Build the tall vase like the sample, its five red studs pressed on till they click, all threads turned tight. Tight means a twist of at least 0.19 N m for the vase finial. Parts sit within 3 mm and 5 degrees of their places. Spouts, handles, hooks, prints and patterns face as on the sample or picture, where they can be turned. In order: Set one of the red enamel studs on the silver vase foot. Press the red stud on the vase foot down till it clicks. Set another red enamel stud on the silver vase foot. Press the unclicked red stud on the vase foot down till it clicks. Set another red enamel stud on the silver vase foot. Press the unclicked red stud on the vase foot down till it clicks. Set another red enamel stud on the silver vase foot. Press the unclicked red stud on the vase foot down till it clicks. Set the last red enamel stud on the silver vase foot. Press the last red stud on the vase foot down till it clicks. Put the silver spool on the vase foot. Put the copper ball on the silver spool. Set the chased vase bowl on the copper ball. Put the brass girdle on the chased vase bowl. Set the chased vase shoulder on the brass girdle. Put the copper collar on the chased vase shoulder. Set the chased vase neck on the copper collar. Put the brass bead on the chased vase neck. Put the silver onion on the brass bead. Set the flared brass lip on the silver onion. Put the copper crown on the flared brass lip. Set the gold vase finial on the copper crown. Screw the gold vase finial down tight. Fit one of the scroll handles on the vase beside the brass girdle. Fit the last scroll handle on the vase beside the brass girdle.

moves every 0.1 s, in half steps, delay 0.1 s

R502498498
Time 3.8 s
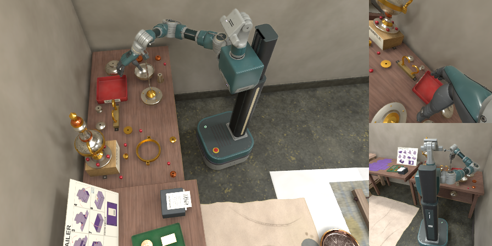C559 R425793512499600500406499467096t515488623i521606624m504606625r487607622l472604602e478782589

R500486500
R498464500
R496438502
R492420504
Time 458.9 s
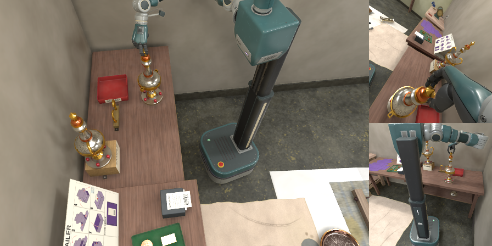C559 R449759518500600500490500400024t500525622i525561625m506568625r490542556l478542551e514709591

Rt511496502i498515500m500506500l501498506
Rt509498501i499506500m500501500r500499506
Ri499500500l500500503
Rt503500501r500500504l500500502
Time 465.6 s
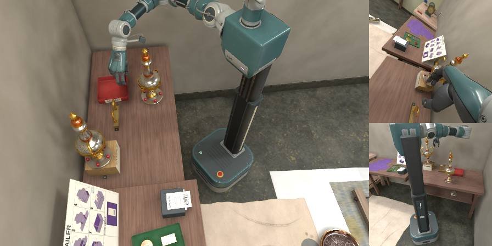C559 R430747449500600499489499401043t515518625i524576625m506575626r490540566l478539559e469699546

B531512568
B528511560
B523509550
B518507538
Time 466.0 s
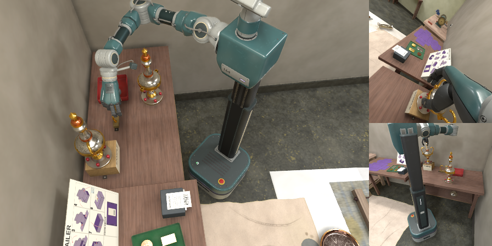C559 R430747412500600500508500400043t515518625i524576625m506575626r490540566l478539559e451699514

B511504525
B505502511
hold
hold
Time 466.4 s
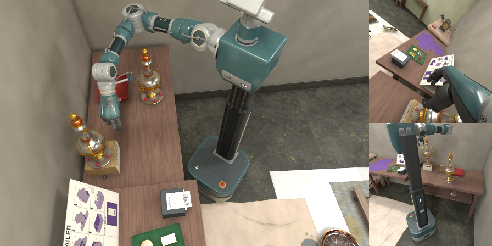C559 R432747403500600500512500401043t515518625i524576625m506576626r490540566l478539559e448698506

hold
hold
hold
hold
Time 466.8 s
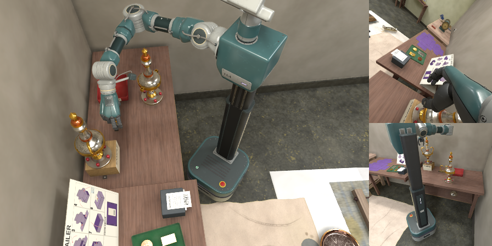C559 R432747403500600499512499401043t515518625i524576625m506576626r490540566l478539559e448699506

hold
hold
R499512510500510502500t500503500i500499501m500497500
R491528521500520504500t500506500i500496501m500494500
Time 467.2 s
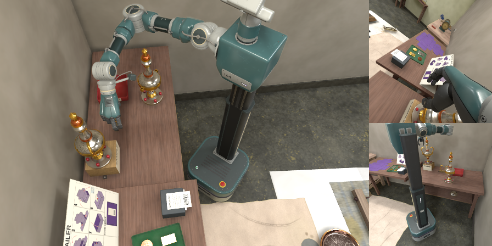C559 R431748403500600499509499400042t515519625i524576625m506575626r490540566l478539559e448698507

R482548537500534506500i500495500
R477564547501544510500t500506500i500493500m500494500
R471576556503552510500t500502499i500497499m500498499
R469580558503554512500t500507498i500496499m500497498r500500498l501500499
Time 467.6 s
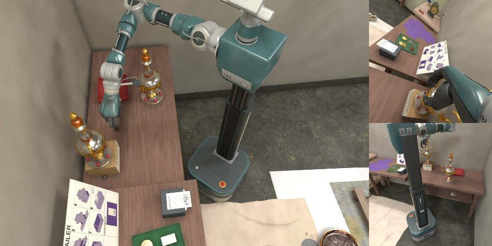C559 R425761413494600501479500402029t515525625i524570626m506568625r490540566l478539559e451688512

R468582560505554512500t500502500i500499500m500499500r501500500l501500500
R468582562505552512500t500505499i500497500m500497500r500500499l500500499
R464580564507550512500t501507499i499496500m500496500r500500497l500500498
R462578564509548511500t500498500i500499500m500501500r500500501l500500501
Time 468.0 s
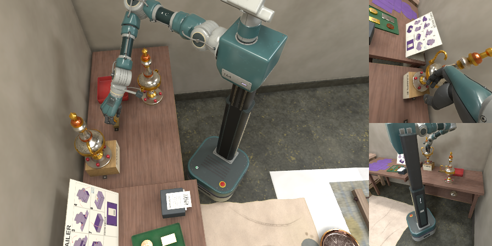C559 R419777425489599507448500415022t515529624i524567625m506566625r490540565l479539559e451687513

R462578564511548511500
R462578566513548511500r500500502
R464578566513548509500
R466578566511548509500
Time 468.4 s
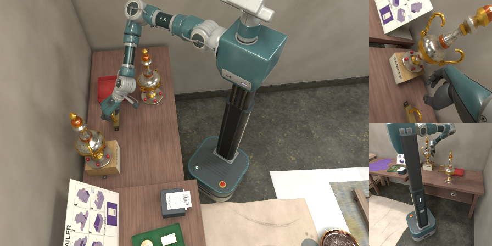C559 R409796441487597521419502441026t515527624i524567625m506568625r490540566l479539560e451699511

R466578568510550507500
R468576570510550507500
R470570564510548507500
R475564558510542505500
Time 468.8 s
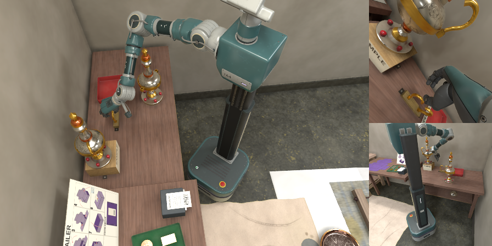C559 R401812456492594532403500474026t515527624i524567625m506568625r490540566l479539560e452713508

R483548543508532504500
R490532529506522502500
R495514514502512502500
hold
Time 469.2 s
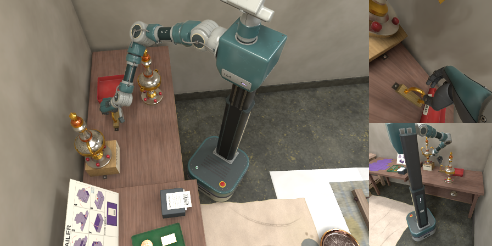C559 R398820463497593537400500491026t515527624i524567625m506568625r490540566l479539560e454720505

hold
hold
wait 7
R502514500500498500500t500504500i500496500m500496500
R500532500i500498500m500499500l500500499
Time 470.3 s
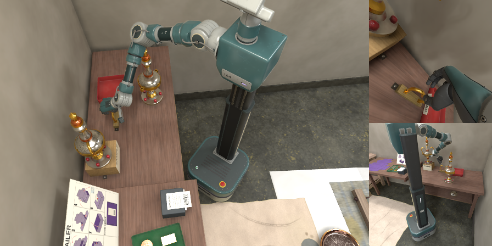C559 R398820463496593537400500491026t515527624i524567625m506568625r490540566l479539560e454721504

R500536504502498500500t500501500m500499500l500501500
R500530508t500501500i500499500m500499500l500501500
R503526510t500504499i499497499m500497499r500500499l500500499
R503524512t500499500i499500500m500501500r499500500l500499500
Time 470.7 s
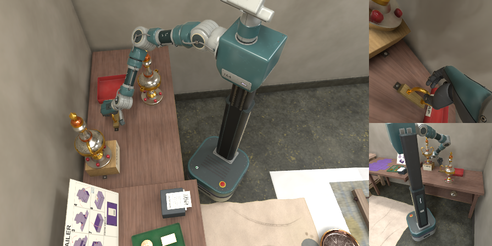C559 R398828463496593538401500490020t515529624i524564625m506565625r490540566l479540560e455727502

R502514506t500503500i500498500m500499500r500500499l500500499
Rt500499501i501500501m500499501r500500501l500500501
Rt500502500m500499500r500501500l501500500
Rt500500501i500499500m500499500r500500501
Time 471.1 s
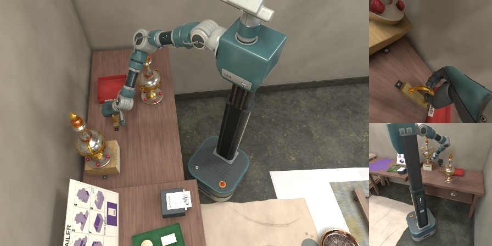C559 R398831464496593538401500490017t515531624i524563626m506564625r490540566l478539559e456728502

R502498502t500504500i500494500m500495500
Rt500504500
Rt500505500i500494500m500495500
Rt500503500i500499500m500495500
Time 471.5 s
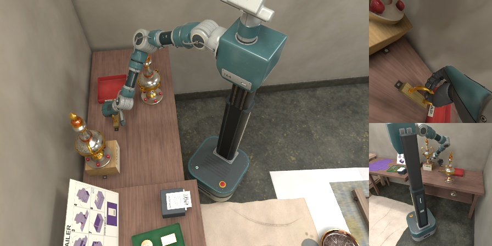C559 R398831465496593538400500490010t515534625i524558626m506559625r490540566l479539559e456728502

Rt500501500i499498500m500499500
Rt501506498i499496499m500498499r500500499
Rt501510497i499494498m500497498r500500497l500500498
Rt501511497m500496498
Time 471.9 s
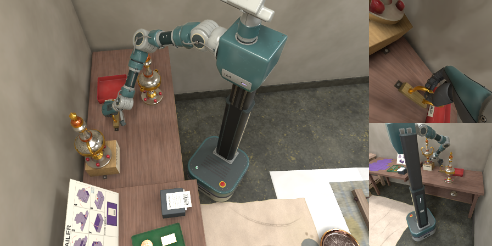C559 R398831465496593538400500490008t515535625i524557626m506559625r490540565l479539559e456728502

Rt501511497i499493498m500495498r500500497l501500497
Rr500500497
Rr500500497l501501497
Rm499495498r500500497
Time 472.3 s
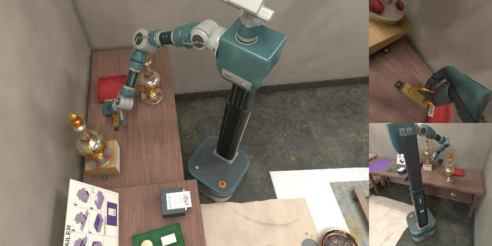C559 R398831465496593538400500490008t515535625i524557626m507558625r490540562l479539556e456728502

R504496500
R504480500r500501497l500500498
R502462502
R502450502e487458515
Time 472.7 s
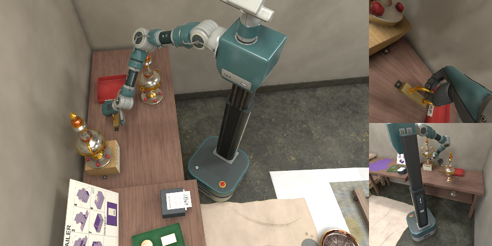C559 R398827465496593537400500490008t515535625i524557626m506558625r490540558l479540553e455725503

R506448504500502500500r499501498l500501498
R517446515500508500500
R532444528500514500500
R545436543500522500500r500502499l500501499
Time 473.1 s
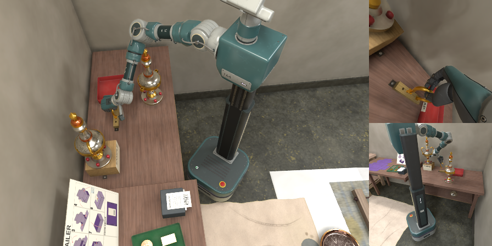C559 R400818467497593538400500494008t515535625i524557626m506558625r490541557l479541551e453718506

R553428551500526500500
R557424555500528500500
R559426554500528498500
R559426554502528498500
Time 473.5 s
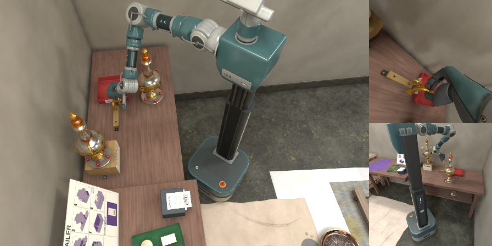C559 R413801479505593537401500515008t515535625i524557626m506558625r490543556l478542551e452695513

R560424556502528498500
R558424557500530500500
R558426557500530500500
R557432553502528498500
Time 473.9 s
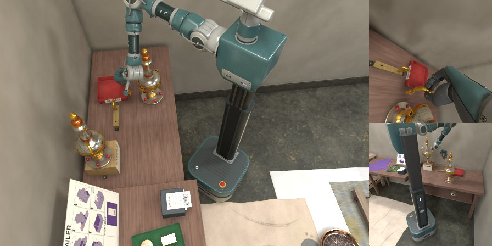C559 R423788490512593535405500532008t515535625i524557626m506558625r490543556l478542551e452678513

R551446549502524498500
R534486532500516500500
R517520515500508500500
R506526504
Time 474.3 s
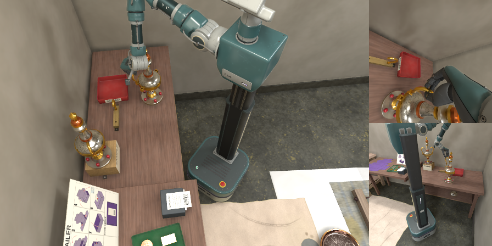C559 R432782498517593533411500546008t515535625i524557626m506558625r490543556l478542551e455665512

R502510502
hold
hold
hold
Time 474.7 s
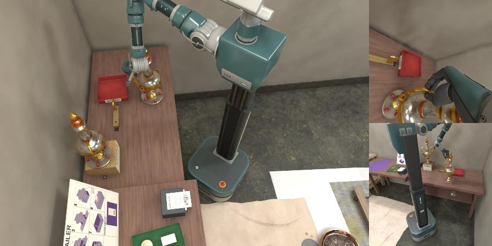C559 R432783498518593533411500546008t515535625i524557626m506558625r490543556l478542551e454666512

hold
hold
hold
R514504501500504500500
R524510505500508500500
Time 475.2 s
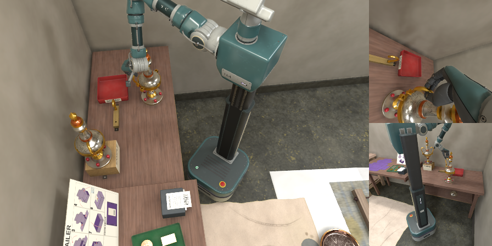C559 R432783498518593533411500546008t515535625i524557626m506558625r490543556l478542551e454667512

R524514505500508500500
R518512503500506500500
R512512501500504500500
R506512502
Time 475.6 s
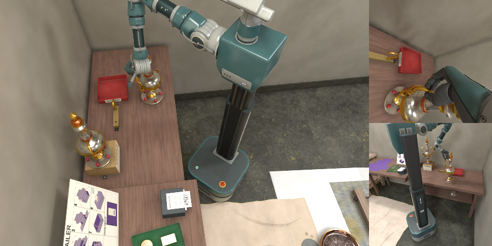C559 R437786499520593532414500551008t515535625i524557626m506558625r490543556l478542551e453670513

R502510500
R502508500
R504506500
R504506500
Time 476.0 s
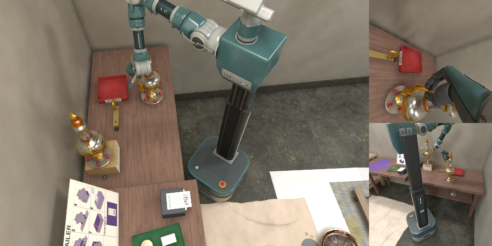C559 R437789499520593532414500551008t515535625i524557626m506558625r490543556l478542551e453672513

hold
hold
hold
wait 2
R506502502498500504500
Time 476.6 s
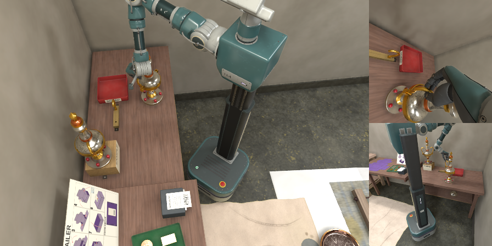C559 R437790499520593532414500551008t515535625i524557626m506558625r490543556l478542551e453673513

R510504503496498506500
R510508503498498506500
R506510500
R504512500
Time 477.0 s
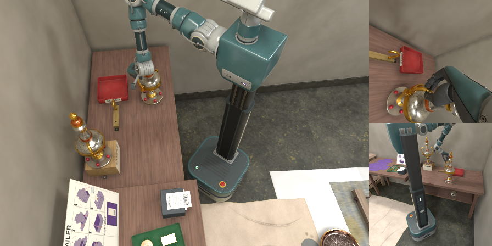C559 R438792500516594531414498551008t515535625i524557626m506558625r490543556l478542551e453675513

R502510500
R502506500
hold
hold
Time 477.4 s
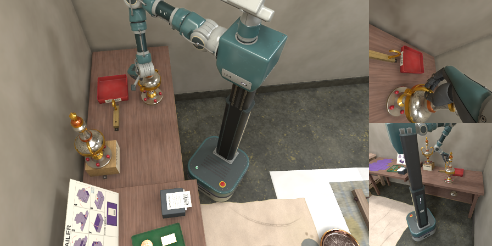C559 R438793500516594531414498551008t515535625i524557626m506558625r490543556l478542551e452676513

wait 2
Rt501505499i499497499m500498499
Rt501500500i500499500m500500501
Rt500499500i500501500m500501500
Rt500499500i500502500m500502500
Rt500498500i500503500m500503500
Rt500497500i500503500m500503500
Rt500493499i500509499m500507499r500500503l500499503
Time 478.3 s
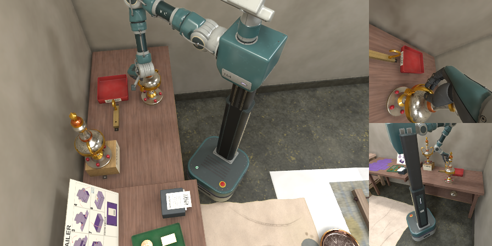C559 R438793500516594531414498551014t515532625i524560626m506561626r490543556l478542551e452676513

Rt500495499m500505499r500499504
Ri500505500r500497505l501498506
Ri500501500r500498505l500499503
R500488496r500500504
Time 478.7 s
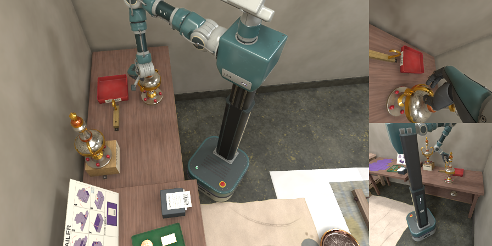C559 R438793500516594531414498551025t515527624i524567626m506566625r490541561l478540555e452676513

R497466488498500500500r500501503l500500502
R486452473496498502500r500500502
R473454454492492504500r500500502
R458468440486486507500l500500502
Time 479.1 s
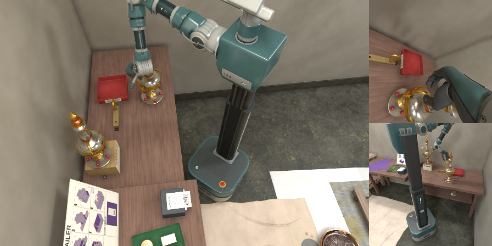C559 R435786496514594530413498550025t515527624i524566625m506566625r490541564l478540557e453671513

R448484429481482509500r500499501
R443494425479482509500r500499501l501500501
R445498427479482509500
R454498439480484507500l501499501
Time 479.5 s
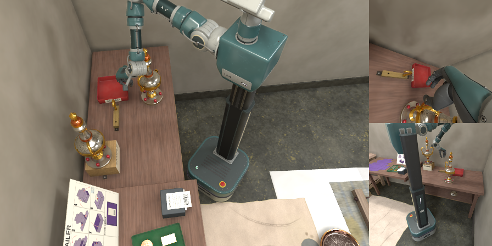C559 R422783479505599516407499537025t515527624i524566625m506566625r490540566l479540559e454672514

R467500456484488505500
R482498473490492505500
R495498488
hold
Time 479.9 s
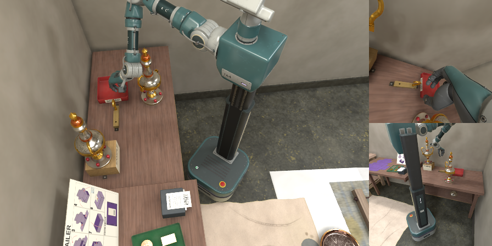C559 R417783472501600509405499531025t515527624i524566625m506566625r490540566l479539560e453673514

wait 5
R504500502
hold
hold
hold
B499498500
B496494499
